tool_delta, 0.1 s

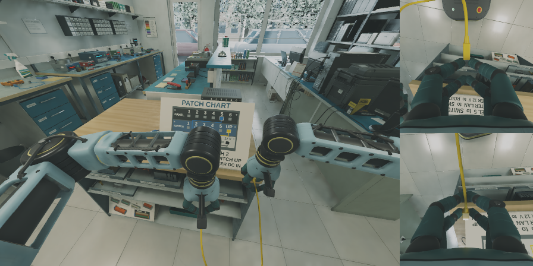R 177 401 258, 2 99 10, -98 0 20, 0, tips 19 -4 129, 19 5 130, -19 10 130, -19 -13 131. L 3 392 189, 0 100 5, -100 0 1, 1, tips 19 9 130, 19 -8 130, -19 -5 130, -19 5 130. Base. Camera 1352, 0 60 80, 100 0 0

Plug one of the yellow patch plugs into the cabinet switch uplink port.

R500500500t500528479i500459461m500457461r500546461 L500500500500500500499t500478487i500532477m500531477r500469477 B499495505
